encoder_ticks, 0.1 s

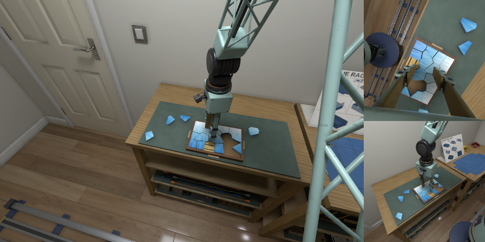R joints -23 27 127 -1 26 95, 563 223 87, -1 -1 -100, 94 33 -1, 63. Torso joints 65. Camera 57 230 674, 66 17 -73, 25 -97 0
1787,2358,3496,2036,2345,3127,63,65

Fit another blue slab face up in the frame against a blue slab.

1757,2389,3427,2045,2375,2983,63,65
